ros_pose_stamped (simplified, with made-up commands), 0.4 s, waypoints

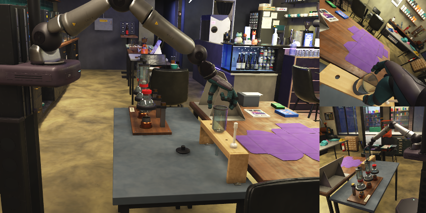R 771 15 228, 0 0 -100, 99 12 0, 72, tips 15 3 124, 24 90 126, 6 90 125, -10 40 66, -22 39 60. Base. Camera 597 -1229 544, -6 96 -26, 100 7 3
pose: {position: {x: 0.7714, y: 0.0149, z: 0.2275}, orientation: {x: -0.662, y: -0.750, z: -0.002, w: 0.001}}
gripper: {position: 0.0719}
thumb: {thumb_x: 0.0148, thumb_y: 0.0034, thumb_z: 0.1244}
index: {index_x: 0.0235, index_y: 0.0904, index_z: 0.1256}
middle: {middle_x: 0.0064, middle_y: 0.0902, middle_z: 0.1253}
ring: {ring_x: -0.0097, ring_y: 0.0405, ring_z: 0.0662}
little: {little_x: -0.0216, little_y: 0.0391, little_z: 0.0598}
base: {forward: 0.0000, left: 0.0000, turn_left: 0.000}

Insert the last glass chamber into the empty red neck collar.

pose: {position: {x: 0.7715, y: 0.0149, z: 0.2108}, orientation: {x: -0.662, y: -0.749, z: -0.003, w: 0.000}}
gripper: {position: 0.0723}
thumb: {thumb_x: 0.0149, thumb_y: 0.0031, thumb_z: 0.1244}
index: {index_x: 0.0235, index_y: 0.0901, index_z: 0.1256}
middle: {middle_x: 0.0064, middle_y: 0.0900, middle_z: 0.1252}
ring: {ring_x: -0.0105, ring_y: 0.0405, ring_z: 0.0662}
little: {little_x: -0.0212, little_y: 0.0391, little_z: 0.0600}
base: {forward: 0.0001, left: 0.0000, turn_left: 0.000}
